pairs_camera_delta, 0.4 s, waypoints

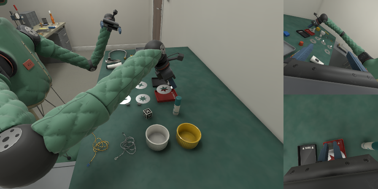R 158 -49 689, 51 61 61, 15 63 -76, 17. L -204 -440 928, 24 68 -69, -90 -12 -43, 110. Camera 471, -1 -77 -63

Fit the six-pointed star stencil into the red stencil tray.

R: position x=+6 y=+12 z=+4 rotation rx=+0.1 ry=+0.8 rz=+0.1 grip=-16 | L: position x=+0 y=+0 z=+0 rotation rx=+0.0 ry=+0.0 rz=+0.0
